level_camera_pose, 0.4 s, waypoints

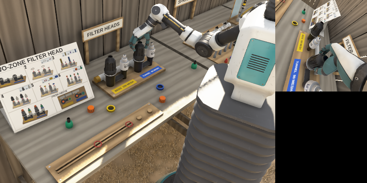R 64 810 1334, 0 100 1, -94 0 -35, 56, tips 15 11 124, 24 83 126, 6 82 125, -10 40 66, -21 39 60. Base. Camera 987, 4 65 76, 100 -6 0
R516703584500600501406500465056t500500500i500500500m500500500r500500500l500500500 B500500500

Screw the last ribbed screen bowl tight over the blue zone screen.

R516702584500600500440500420056i500501500r500499500
